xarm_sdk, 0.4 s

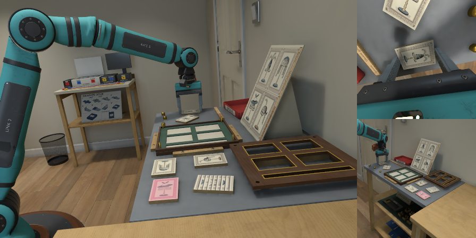R 680 470 16, 0 0 -100, -99 -11 0, 80. Camera 801 -584 293, -16 95 -28, 99 14 -11
arm.set_servo_cartesian([679.7, 470.4, 16.0, 179.9, -0.1, -83.7])
arm.set_gripper_position(620)

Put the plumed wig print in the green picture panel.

arm.set_servo_cartesian([680.5, 466.9, 59.5, 179.8, 0.3, -92.8])
arm.set_gripper_position(574)
